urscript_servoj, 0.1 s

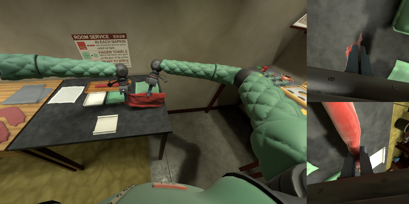R joints 79 38 -88 101 113 -81 -25, 693 -34 936, -42 34 -84, -89 0 45, 9. L joints 98 38 -111 109 100 -76 -23, 686 123 913, -17 -1 -99, 99 0 -17, 2. Torso joints 673. Base. Head -7 46. Camera 141 1 1434, 69 -9 -72, -12 -99 1
servoj([1.3858, 0.6547, -1.5273, 1.7574, 1.9760, -1.4085, -0.4408]) # right
rq_move(234) # right
servoj([1.7125, 0.6698, -1.9408, 1.9099, 1.7393, -1.3239, -0.3990]) # left
rq_move(250) # left
set_torso([0.673])
set_base([0.000, 0.000, 0.0000])
set_head([-0.1217, 0.7997])

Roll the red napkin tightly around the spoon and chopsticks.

servoj([1.3899, 0.6592, -1.5243, 1.7632, 1.9614, -1.3986, -0.4374]) # right
rq_move(243) # right
servoj([1.7154, 0.6627, -1.9379, 1.8957, 1.7543, -1.3406, -0.4083]) # left
rq_move(248) # left
set_base([0.000, 0.000, -0.0001])
set_head([-0.1229, 0.7996])
